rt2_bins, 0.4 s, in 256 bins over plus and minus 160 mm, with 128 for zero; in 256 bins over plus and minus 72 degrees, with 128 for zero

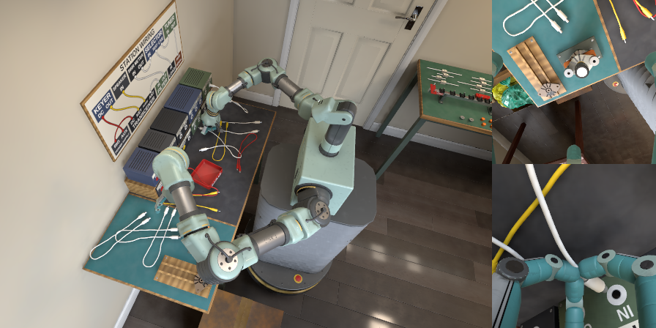R 569 -275 19, 24 -1 -97, 92 31 22, 0, tips 0 -2 131, 10 7 132, -8 5 131. L 458 282 310, 0 0 -100, 0 -100 0, 142, tips 0 82 147, 71 -41 147, -71 -41 147. Base. Camera 201 659 1190, 9 -55 -83, -97 -23 5

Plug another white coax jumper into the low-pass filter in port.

0 131 133 133 128 128 128 255 128 128 128 128 128 128 128 128 128 128 128 128 128 128 128 0 128 128 128 128 128 128 128 128 128 128 128 128
